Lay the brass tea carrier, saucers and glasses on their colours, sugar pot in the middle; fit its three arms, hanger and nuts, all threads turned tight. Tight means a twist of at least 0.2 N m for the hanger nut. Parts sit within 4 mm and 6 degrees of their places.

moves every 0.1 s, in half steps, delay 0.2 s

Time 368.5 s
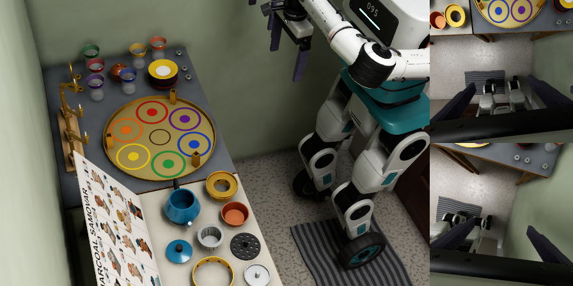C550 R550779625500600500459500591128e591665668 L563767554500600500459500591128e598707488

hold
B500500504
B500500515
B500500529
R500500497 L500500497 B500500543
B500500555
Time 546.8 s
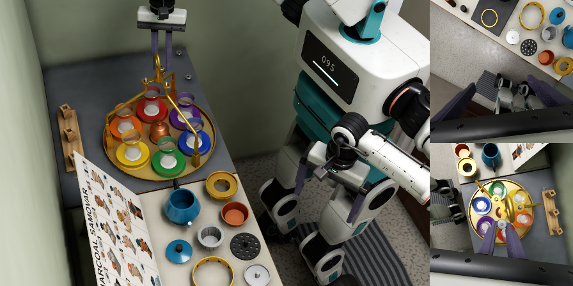C550 R474772549496597477401499515021e515717627 L579775438500600500416500554128e638719394

R504500496499612499500e488474481
R503500494500612500500
R501500496500606500510
R501500496499572499507
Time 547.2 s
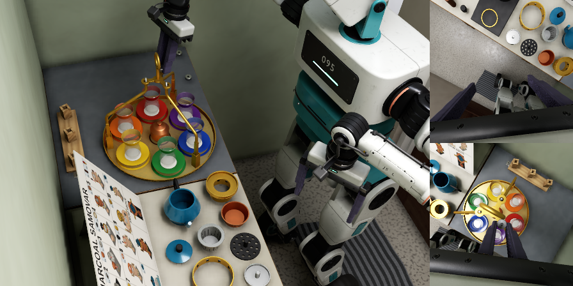C550 R475772548479597490454500589021e513713624 L579775438500600500416500554128e638719394

hold
R500500503499468501500
R499500504500418500500e522526538
R499500504500394500500
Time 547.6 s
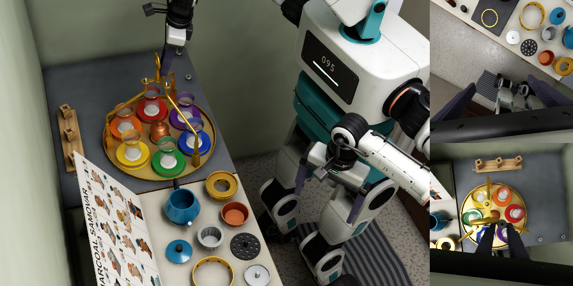C550 R475772547477597499495500600029e511710620 L579775438500600500416500554128e638719394

R497498503500390500500
R497500503500388500500
R494500503500388500500
R494500503500386500500e494494492
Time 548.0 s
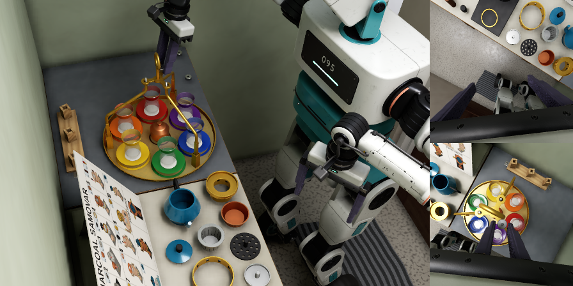C550 R475772548483597484431500573028e515717627 L579775438500600500416500554128e638719394

R494500500500384500500
R496500499501384501500
R496502499501384501472
R496500499499410501500e476478464
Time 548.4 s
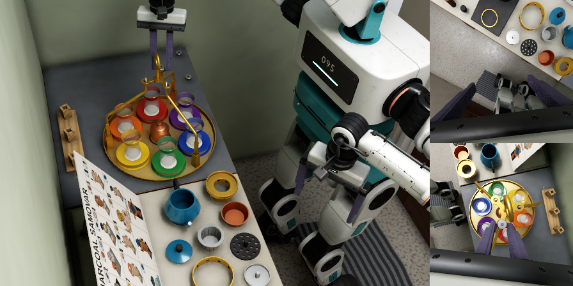C550 R474772548502597476400501496028e514717626 L579775438500600500416500554128e638719394

R499500499499454501500
R500498500500486503500
hold
R500500500500500500500
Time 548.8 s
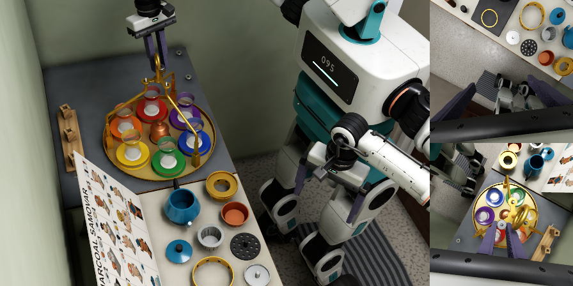C550 R473772548515597482422500437022e509713619 L579775438500600500416500554128e638719394

hold
hold
hold
R501500501500548500500
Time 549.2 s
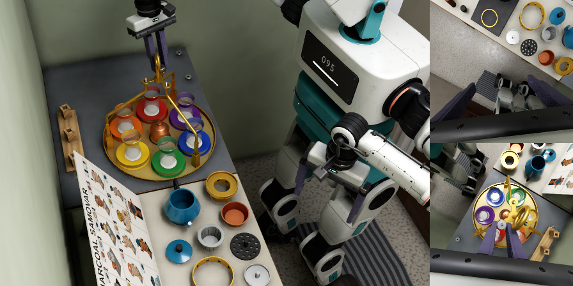C550 R473772548515597482423500437021e509713619 L579775438500600500416500554128e638719394

R503500503500598500500
R506498503500616500500
R504500501500616500500
R504500498500614500500
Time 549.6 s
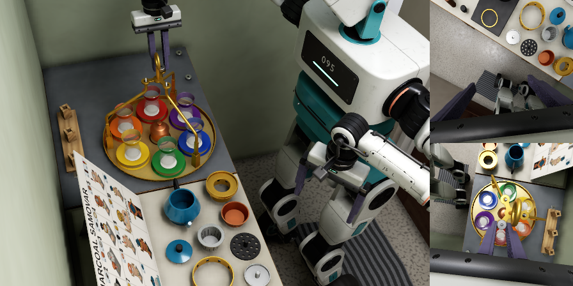C550 R474772549505597477402500478021e512715624 L579775438500600500416500554128e638719394

R504500498500612500500e509494508
R504500498500612500500
R504500496499612499500
R504500496499612499500
